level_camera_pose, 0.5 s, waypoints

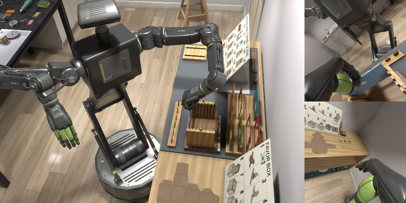R -388 949 719, 0 100 0, 54 0 -84, 96, tips 15 -12 123, 21 106 124, 4 106 125, -13 107 122, -28 104 102. L 106 1119 970, -2 100 -8, 99 1 -16, 0, tips 15 -41 124, 23 -54 126, 7 -54 125, -10 -42 59, -22 -40 54. Base. Camera 1332, -5 74 67, 100 7 0
R403737430500600500554500416096t500500500i500500500m500500500r500500500l500500500 L526780492498600492599501484000t500500500i500500500m500500500r500500500l500500500 B500500500

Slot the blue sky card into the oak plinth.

L527795493498600492599500484000t501495499i499503499m500503499
